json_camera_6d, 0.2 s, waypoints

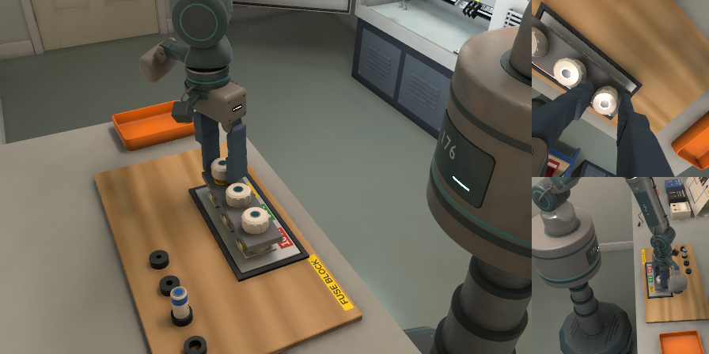R -85 -24 842, 0 80 60, -73 -41 54, 43. Camera 566, 0 -80 -60
{"arm": {"position": [-0.085, -0.024, 0.842], "rotation": [-0.681, 0.437, -0.588, -0.732, -0.409, 0.545], "gripper": 0.043}}

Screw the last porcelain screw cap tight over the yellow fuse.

{"arm": {"position": [-0.089, -0.019, 0.836], "rotation": [-0.300, 0.570, -0.765, -0.954, -0.180, 0.239], "gripper": 0.043}}
